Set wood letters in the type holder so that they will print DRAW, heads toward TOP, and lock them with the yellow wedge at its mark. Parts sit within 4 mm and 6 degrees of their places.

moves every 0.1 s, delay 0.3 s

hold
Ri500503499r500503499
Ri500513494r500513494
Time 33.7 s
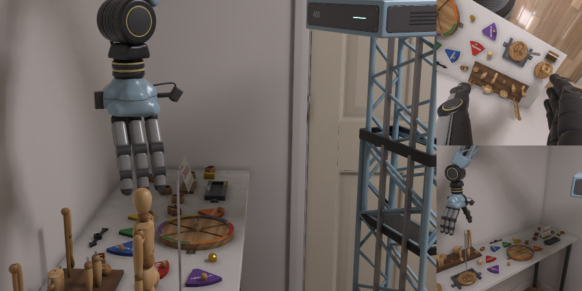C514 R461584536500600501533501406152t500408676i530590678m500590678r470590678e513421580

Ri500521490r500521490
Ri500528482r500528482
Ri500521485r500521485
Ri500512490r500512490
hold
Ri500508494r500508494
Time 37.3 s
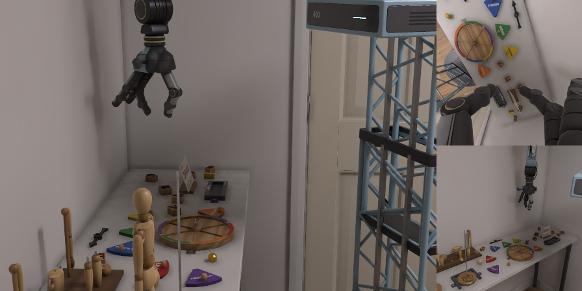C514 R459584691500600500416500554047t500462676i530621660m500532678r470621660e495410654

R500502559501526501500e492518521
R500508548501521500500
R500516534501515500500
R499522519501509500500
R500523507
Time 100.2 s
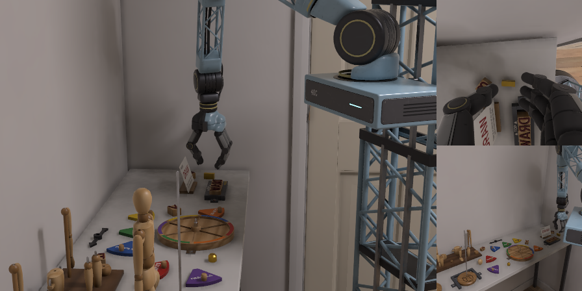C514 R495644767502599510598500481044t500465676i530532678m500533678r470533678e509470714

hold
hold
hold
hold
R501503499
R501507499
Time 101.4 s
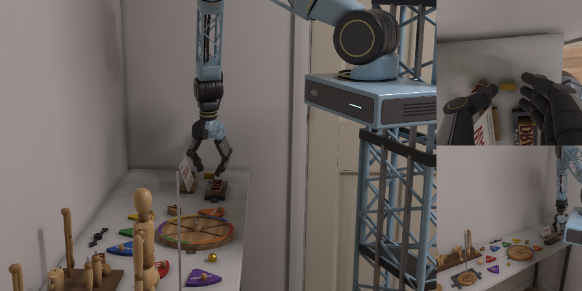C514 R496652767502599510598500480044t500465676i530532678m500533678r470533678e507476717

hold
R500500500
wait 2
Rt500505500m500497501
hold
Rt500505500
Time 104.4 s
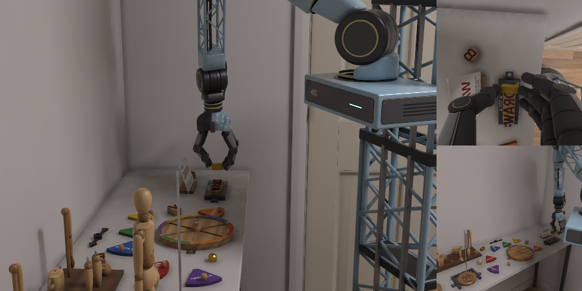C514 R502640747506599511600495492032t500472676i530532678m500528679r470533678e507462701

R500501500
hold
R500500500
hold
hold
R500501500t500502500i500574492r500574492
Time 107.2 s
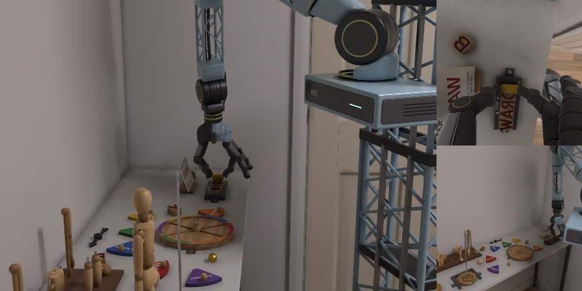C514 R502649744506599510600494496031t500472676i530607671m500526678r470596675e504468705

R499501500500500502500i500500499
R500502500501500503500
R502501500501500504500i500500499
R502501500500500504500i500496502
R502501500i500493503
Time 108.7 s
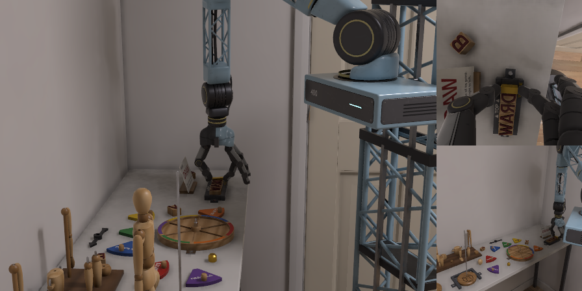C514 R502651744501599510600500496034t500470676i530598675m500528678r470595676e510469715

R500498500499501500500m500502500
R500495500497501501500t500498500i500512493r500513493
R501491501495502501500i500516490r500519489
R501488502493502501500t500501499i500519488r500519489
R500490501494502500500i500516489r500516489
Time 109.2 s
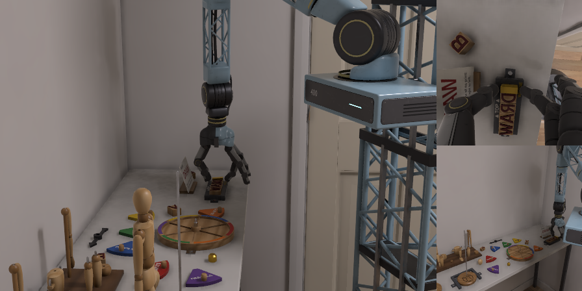C514 R502651744501600509600500496043t500466677i530598675m500532678r470596676e510469715

R500493501496501500500i500511492r500512491e508495505
Ri500506494r500508493
Ri500503497
Ri500502498
Ri500505496r500502498
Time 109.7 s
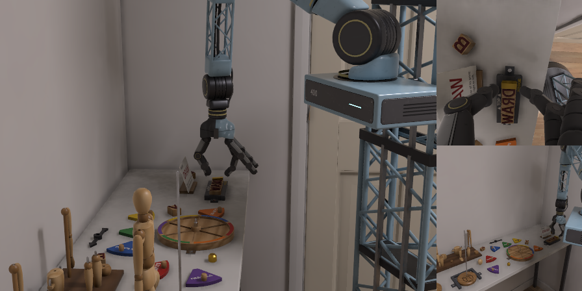C514 R502646744500600500600500493042t500466676i530622659m500532678r470621661e515465718

Rr500501499
Ri500503497
hold
hold
R501501500t500503500m500496500
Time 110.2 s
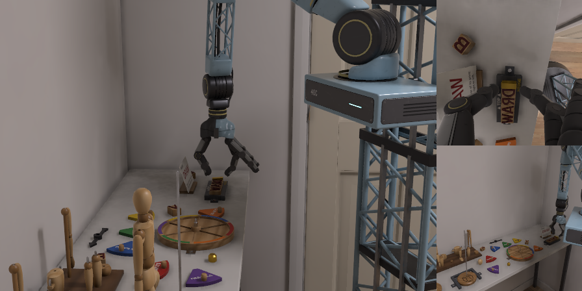C514 R502646744500600500600500493042t500467676i530625657m500532678r470624657e516465718

Rt500505500m500494500
R500501500
Rt500505500m500494500
Rt500505500m500494500
Rm500494500
R501501500t500504500m500494499
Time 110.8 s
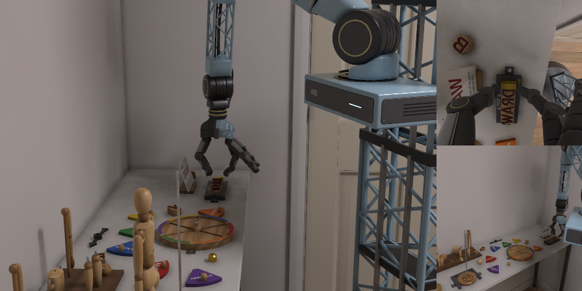C514 R502647744500600500600500493033t500471676i530625657m500526678r470624657e516465719

Rt500504500m500494499
Rt500504500m500494500
Rt500504500
Rt500504500m500496500
R500500500t500504500m500495500
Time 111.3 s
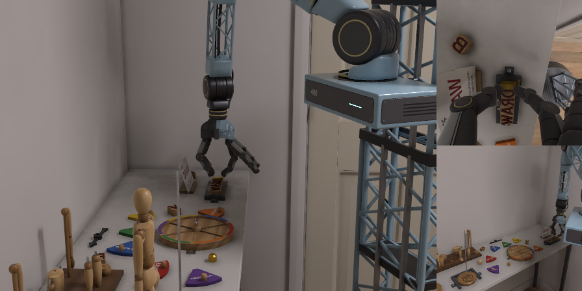C514 R503647744500600500600500493019t500476676i530625657m500518678r470624657e516465719

Rt500504500m500495500
R500501500t500504500m500495500
R500502500t500504500m500495500
R500503500t500504500m500496500
R500504500t500504500
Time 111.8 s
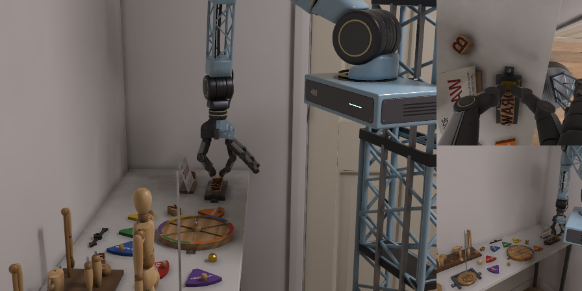C514 R503647744500600500600500493007t500481676i530625657m500511678r470624657e516465719

R500506500t500504500
R500508500t500504500
R500509500t500505500
R500509500
R500511500t500501500i500499501m500496499
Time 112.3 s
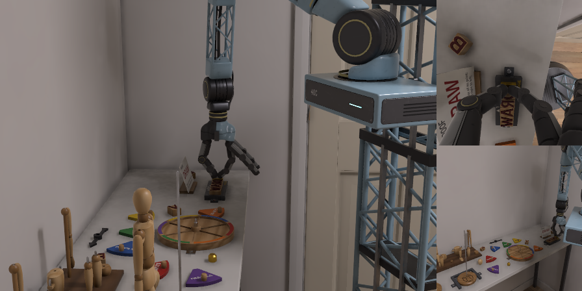C514 R503649744500600500600500493000t500486676i530625657m500507678r470624657e516467720

R500513500t500504498i500496504m500491496r500496504
R501514500t500506497i500493506m500487494r500493506
R501514499i500493506m500487495r500493506
R501514499i500492506r500492506
Ri500492506r500492506
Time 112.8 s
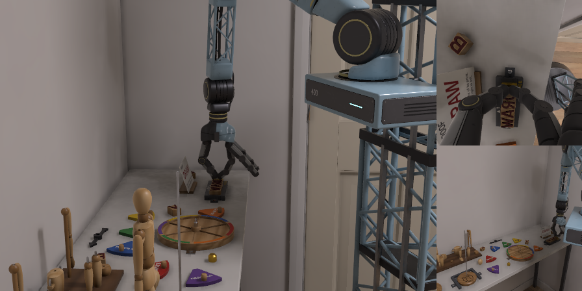C514 R502650744499600500600501493000t500488675i530623658m500507677r470623658e516468721

Ri500492506r500492506
Ri500492505r500492505
Ri500492505r500492505
Ri500493504m500489496r500493504
R501511500t500498501i500501499m500498499r500501499
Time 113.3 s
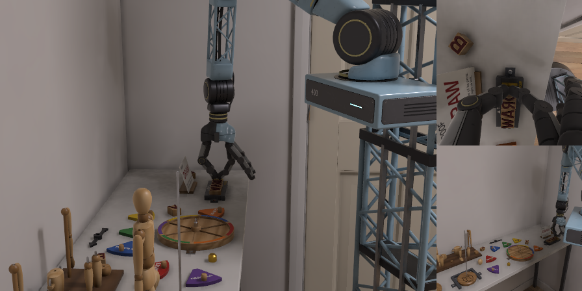C514 R502650744499600500600501493000t500488674i530612667m500507677r470611668e517468722

R502507500t500484502i500512492m500516501r500512492
R501498499t500475502i500516489m500526502r500516489
R501487499500501499500t500474502i500515488m500528502r500515488
R499476499t500479501i500510492m500521501r500510492
R500471499t500491500m500509500
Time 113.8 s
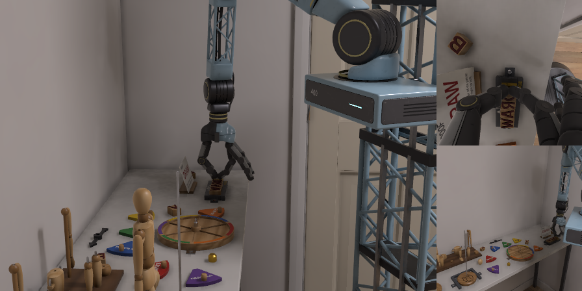C514 R503650744499600500600501493003t500485674i530612667m500511676r470612667e517468722

R500472500t500497500
R500473500
R500473500
R500475500
R500483500
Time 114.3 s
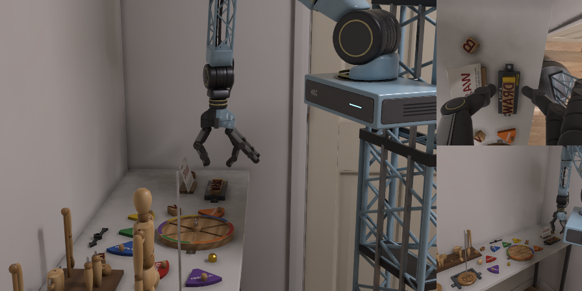C514 R502637744500600500600500492051t500462676i530625657m500536678r470625657e518458714

R500491500
hold
hold
hold
hold
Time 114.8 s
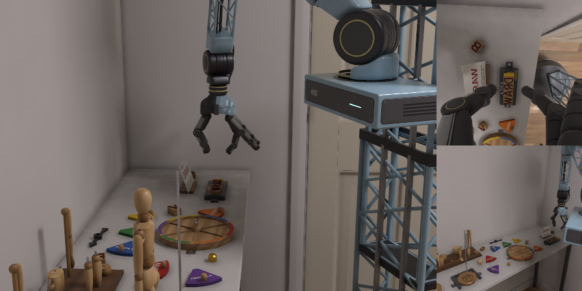C514 R503627744500600500600500492051t500462676i530624657m500536678r470625657e521450707

hold
hold
hold
hold
hold
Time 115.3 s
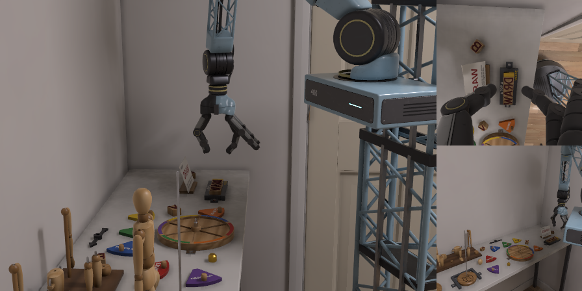C514 R503628744500600500600500492051t500462676i530624657m500536678r470625657e521450706

hold
hold
hold
hold
hold
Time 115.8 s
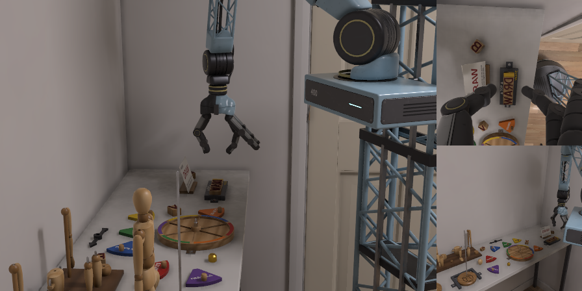C514 R503628744500600500600500492051t500462676i530624657m500536678r470625657e521450706

done
